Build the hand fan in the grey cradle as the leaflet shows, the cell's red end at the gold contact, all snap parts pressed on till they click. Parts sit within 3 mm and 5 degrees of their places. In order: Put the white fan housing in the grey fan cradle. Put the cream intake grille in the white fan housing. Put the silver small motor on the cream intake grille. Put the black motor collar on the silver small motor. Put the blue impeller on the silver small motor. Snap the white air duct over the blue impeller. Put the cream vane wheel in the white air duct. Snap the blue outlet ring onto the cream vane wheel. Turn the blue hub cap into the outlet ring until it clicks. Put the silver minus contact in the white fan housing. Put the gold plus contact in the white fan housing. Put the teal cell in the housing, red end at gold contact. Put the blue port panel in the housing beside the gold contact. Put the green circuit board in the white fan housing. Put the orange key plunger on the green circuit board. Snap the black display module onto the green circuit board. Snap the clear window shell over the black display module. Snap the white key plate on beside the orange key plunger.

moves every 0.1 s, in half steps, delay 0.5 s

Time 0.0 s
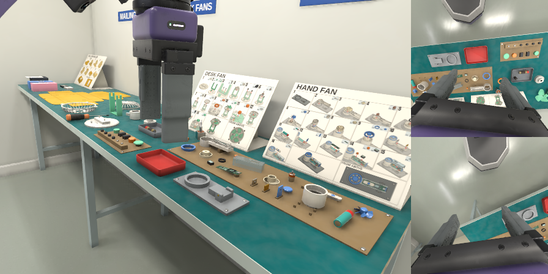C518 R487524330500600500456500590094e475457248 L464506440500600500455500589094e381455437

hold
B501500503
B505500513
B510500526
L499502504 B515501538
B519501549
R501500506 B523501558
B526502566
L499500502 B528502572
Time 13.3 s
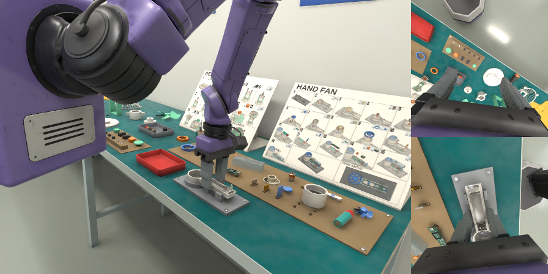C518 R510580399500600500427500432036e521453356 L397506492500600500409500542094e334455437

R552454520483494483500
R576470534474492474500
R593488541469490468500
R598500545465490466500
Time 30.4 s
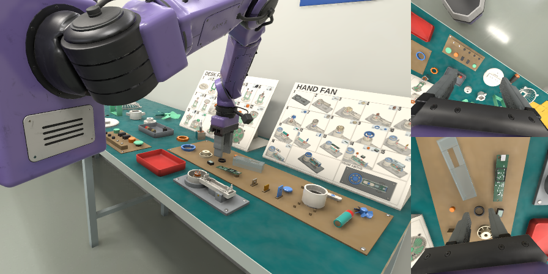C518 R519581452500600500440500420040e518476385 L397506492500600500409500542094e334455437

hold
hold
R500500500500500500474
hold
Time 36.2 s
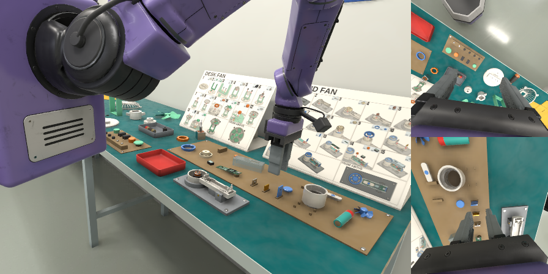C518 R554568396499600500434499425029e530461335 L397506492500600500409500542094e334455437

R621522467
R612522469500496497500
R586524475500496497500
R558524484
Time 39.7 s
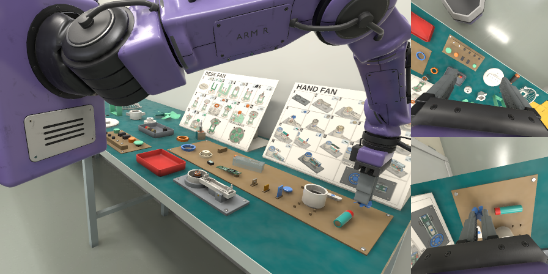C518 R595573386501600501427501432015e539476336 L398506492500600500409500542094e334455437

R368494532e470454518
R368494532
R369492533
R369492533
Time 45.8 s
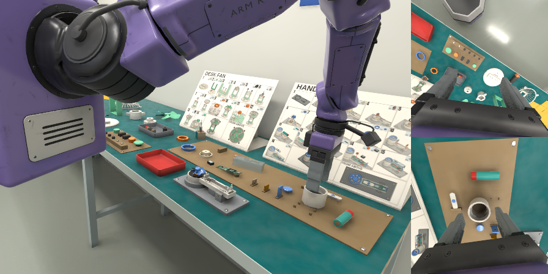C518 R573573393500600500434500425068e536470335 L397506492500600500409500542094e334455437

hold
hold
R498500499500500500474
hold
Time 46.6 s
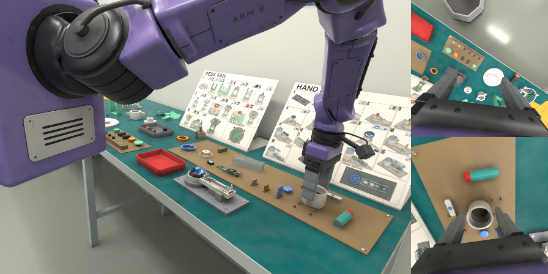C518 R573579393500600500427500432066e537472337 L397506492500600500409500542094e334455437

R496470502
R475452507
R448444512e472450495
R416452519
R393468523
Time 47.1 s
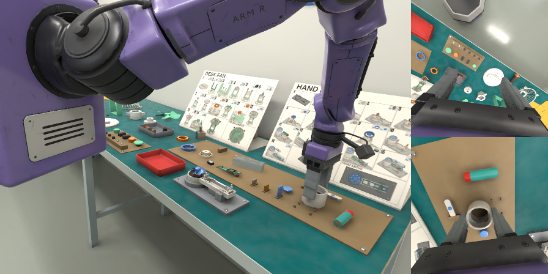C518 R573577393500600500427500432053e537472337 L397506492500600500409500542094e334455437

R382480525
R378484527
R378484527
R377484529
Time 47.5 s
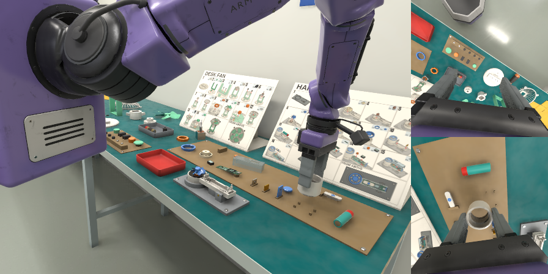C518 R565569395500600500427501432053e532464335 L398506492500600500409500542094e334455437

R377484529
R377484529
R377484529e465470536
R378486527
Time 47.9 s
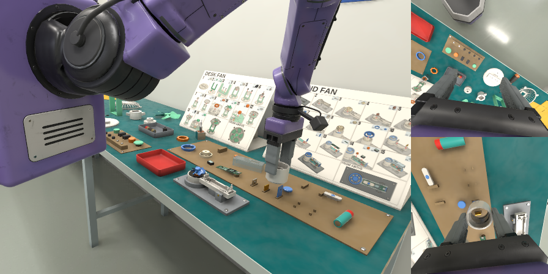C518 R544566400501600500427500432053e527457338 L397506492500600500409500542094e334455437

R381490526
R390494525
R416506519
R445514513
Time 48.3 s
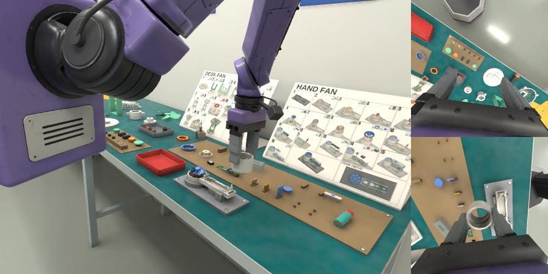C518 R522563405501600500427500432053e521451343 L397506492500600500409500542094e334455437

R474514506
R490508503
hold
hold
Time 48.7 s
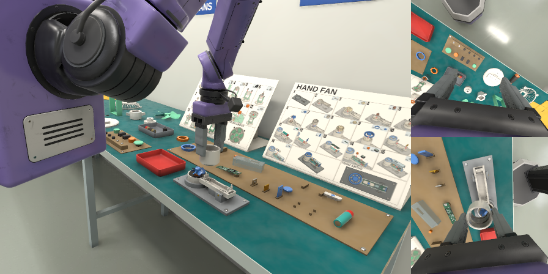C518 R503562409501600500427500432053e515447351 L397506492500600500409500542094e334455437

hold
R500508500
R498518499
R498526499
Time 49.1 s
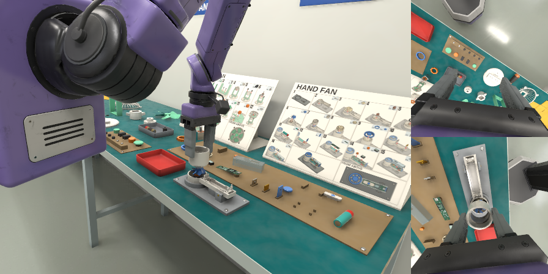C518 R499564410500600500427500432053e515448354 L397506492500600500409500542094e334455437

R500530500
R500530500
R500530500
R500526500
R500524500
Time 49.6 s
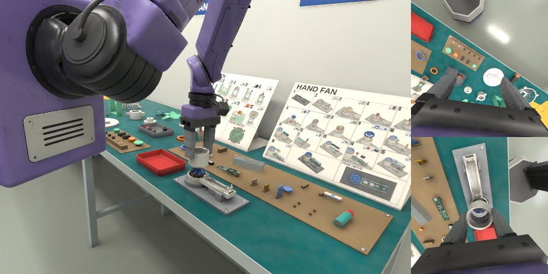C518 R499566410500600500427500432053e515448356 L397506492500600500409500542094e334455437

R500520500
R500522500
hold
hold
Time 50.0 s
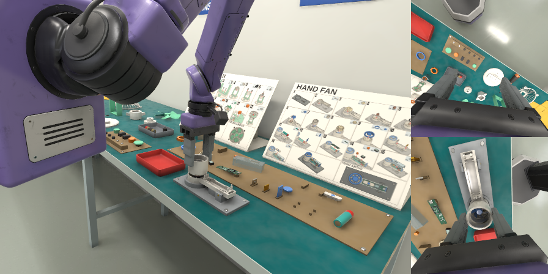C518 R499572410500600500427500432053e515450361 L397506492500600500409500542094e334455437

R501512498
R501506498
R501500498
R501494498
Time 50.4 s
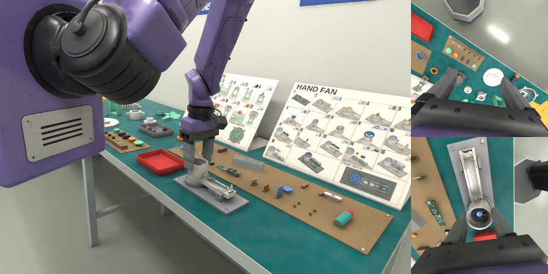C518 R499573410500600501427501432053e515451362 L397506492500600500409500542094e334455437

hold
hold
hold
R500494500498500499510
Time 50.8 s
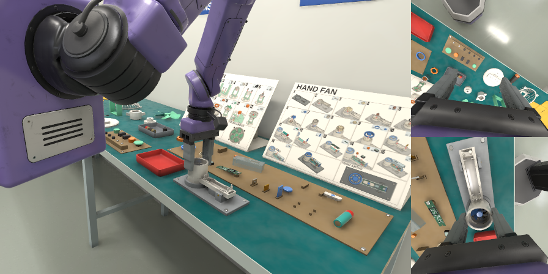C518 R499573410500600500427500432053e515451362 L397507492500600500409500542094e334456437

R500494500498500499508
hold
hold
R500492500
R500478500
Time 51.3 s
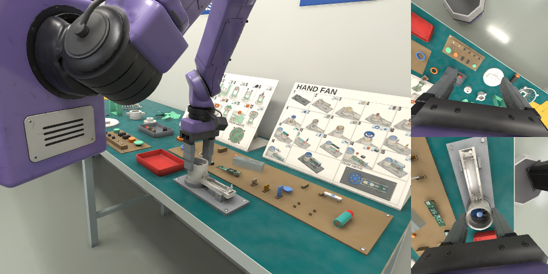C518 R499573410500600500427500432054e515451361 L397506492500600500409500541094e334455437

R500454503
R501426506
R502426528500496500500
R507454563500492500500e498502513
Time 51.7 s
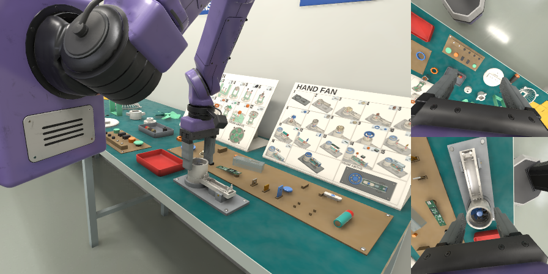C518 R499572410500600500427500432061e515450361 L397506492500600500409500542094e334455437

R511490596499490502500e498522565
R514518612499490502500
R513530617500490500478
R512534616500488500500
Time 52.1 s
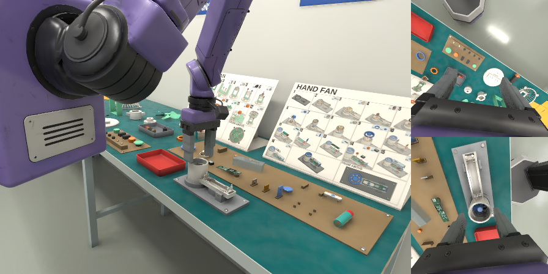C518 R499563411500600500427500432061e515447353 L397506492500600500409500542094e334455437

R513534614503488500500
R513536614503488500500
R512542608503490500500
R511548598503490500500
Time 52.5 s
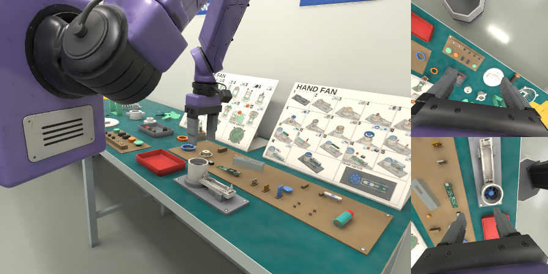C518 R501561427500600499431499428060e514453367 L397506492500600500409500542094e334455437

R509550575
R507546546503496500500
R502534521
R501520508
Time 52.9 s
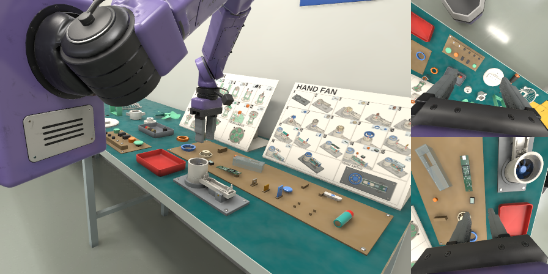C518 R503567447500600499436499423039e513464382 L397506492500600500409500542094e334455437

hold
hold
R500500500500500500500
hold
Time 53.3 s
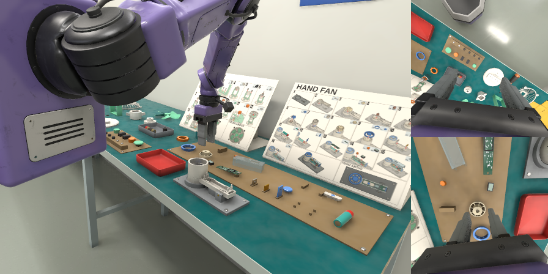C518 R505575460500600499439499420039e511474391 L397506492500600500409500542094e334455437

hold
R501506498500508500500
R501512498500518500500
R498518499500524500500
R498522499500526500500
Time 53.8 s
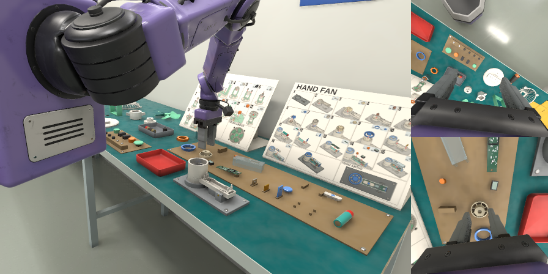C518 R505577460500600500440500420039e511475391 L397506492500600500409500542094e334455437

R500520500500520500500
R500516500
R500510500
hold
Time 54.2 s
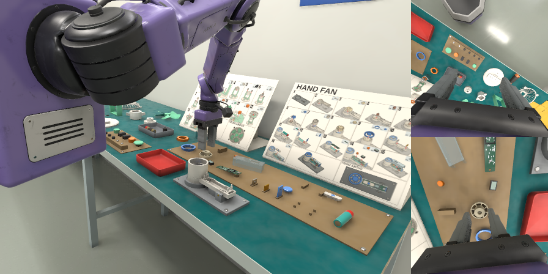C518 R505579460500600500433500426039e511475392 L397506492500600500409500542094e334455437

hold
hold
R500500500500500500474
hold
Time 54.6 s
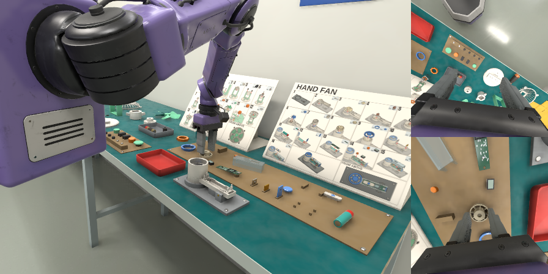C518 R505582460500600500427500432039e510477393 L397506492500600500409500542094e334455437

hold
hold
R501498498
R501486498
R500472493
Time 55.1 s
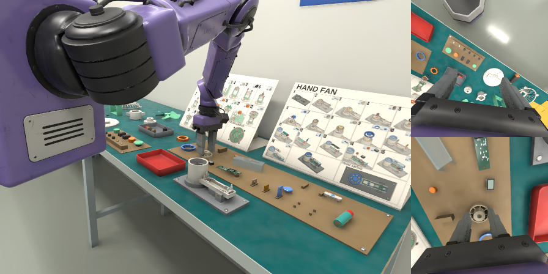C518 R505582460500600500427500432022e510477393 L397506492500600500409500542094e334455437

R496460468e502454472
R492454435
R488454409
R487456393
R488460389
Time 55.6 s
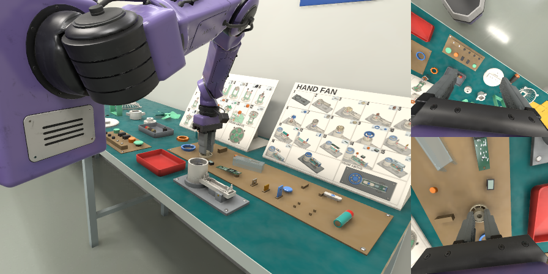C518 R505581460500600500427500432022e511476392 L397506492500600500409500542094e334455437

R487462386
R487462386
R487462386
R487464390e496450412
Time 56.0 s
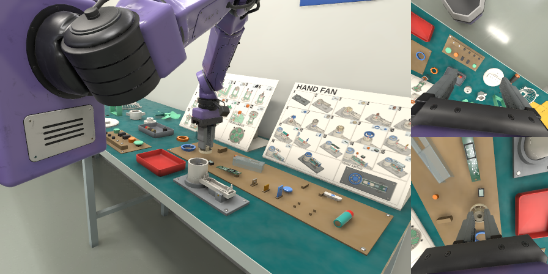C518 R503573449500600501427501432022e513463382 L397506492500600500409500542094e334455437

R486472398
R489488421
R492504448
R497510473
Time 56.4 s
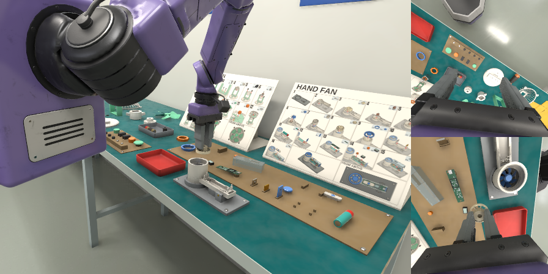C518 R501566428500600501427501432022e515453366 L397506492500600500409500542094e334455437

hold
hold
hold
R500508500
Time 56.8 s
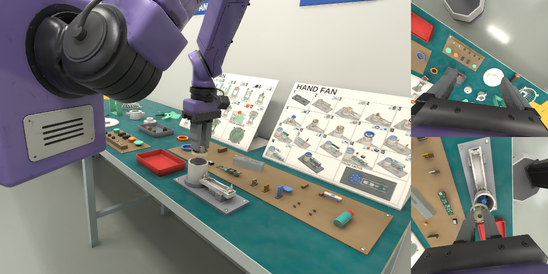C518 R499562412500600501427500432022e514447354 L397506492500600500409500542094e334455437

R502518501
R502526501
R500528500
R500524500
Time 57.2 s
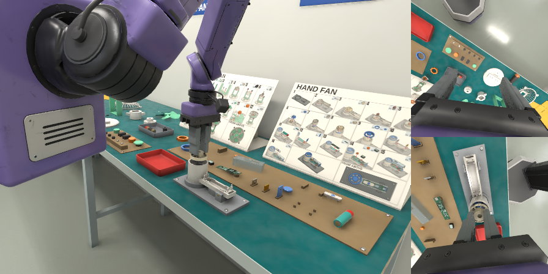C518 R499563410500600500427500432022e514447354 L397506492500600500409500542094e334455437

R498518499
R500510500
hold
hold
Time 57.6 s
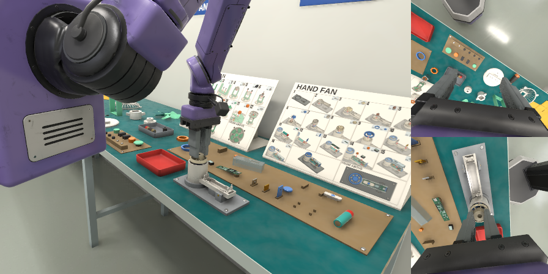C518 R499567410500600500427500432022e514448357 L397506492500600500409500542094e334455437

R500500500500500500510
hold
hold
hold
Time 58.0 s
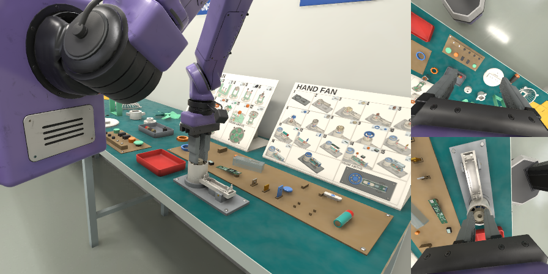C518 R499569410500600500427500432022e514449359 L397506492500600500409500542094e334455437

R500498500
R500486500
R498476506
R494478537
R488490572
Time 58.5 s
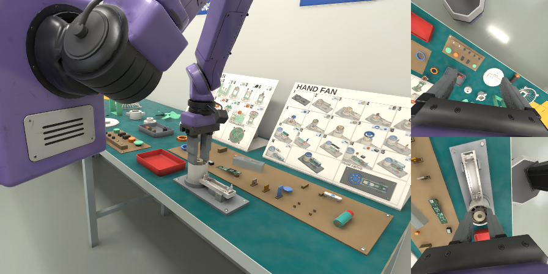C518 R499569410500600500427500432032e514449359 L397506492500600500409500542094e334455437

R484506599
R482516612500500500535
R480520618
R480522618
